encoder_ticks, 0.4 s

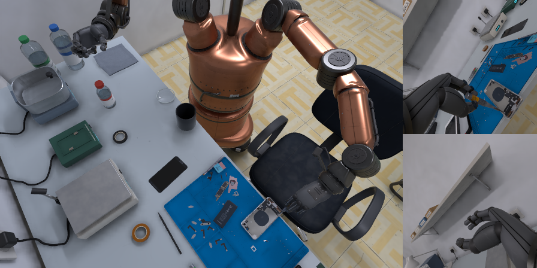R joints 31 -1 -4 132 136 62 -79, 464 -349 384, 79 60 15, 59 -80 12, 29, tips 13 18 105, 20 60 105, 5 60 105, -9 34 55. L joints 29 72 59 36 -31 55 -66, 711 220 119, 22 -16 -96, -59 77 -26, 6, tips 8 -30 103, 18 -47 105, 5 -49 106, -8 -26 62. Torso joints 40. Camera 874 -42 793, -47 -3 -88, -13 99 3
2404,2032,2006,3551,3598,2757,1154,29,13,18,105,20,60,105,5,60,105,-9,34,55,2374,2866,2714,2463,1696,2673,1299,6,8,-30,103,18,-47,105,5,-49,106,-8,-26,62,40

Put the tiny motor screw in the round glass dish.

2403,2032,2006,3551,3598,2756,1154,30,13,18,105,20,60,105,5,61,105,-9,34,55,2373,2871,2714,2458,1697,2674,1296,0,10,-35,101,18,-42,103,5,-46,105,-8,-26,62,40
